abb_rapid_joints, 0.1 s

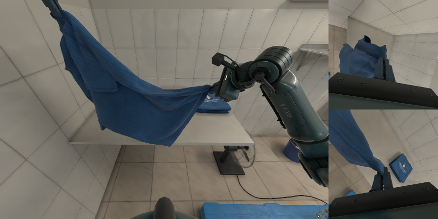R joints 58 38 -29 119 -132 96 -26, 534 -185 1192, 73 21 -65, 67 -36 64, 4. L joints 135 39 -94 71 -98 98 -63, 560 313 1434, 63 24 -73, 77 -8 64, 4. Torso joints 457. Base. Head 0 36. Camera 117 0 1401, 81 0 -59, 0 -100 0
T_ROB_R: MoveAbsJ [57.9,37.6,-28.7,118.8,-131.8,96.2,-26.3], vmax, fine, tool0;
T_ROB_R: g_MoveTo 3.8;
T_ROB_L: MoveAbsJ [135.5,38.7,-94.0,71.3,-98.0,97.5,-63.0], vmax, fine, tool0;
T_ROB_L: g_MoveTo 3.5;
Set_torso [457.4];
Set_base [0.0,0.0,0.0];
Set_head [0.1,36.0];

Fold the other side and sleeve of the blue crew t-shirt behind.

T_ROB_R: MoveAbsJ [63.5,37.7,-31.2,116.9,-131.0,99.9,-28.1], vmax, fine, tool0;
T_ROB_R: g_MoveTo 2.2;
T_ROB_L: MoveAbsJ [134.5,39.9,-94.5,71.8,-97.9,97.7,-63.3], vmax, fine, tool0;
T_ROB_L: g_MoveTo 1.0;
Set_head [0.2,36.1];
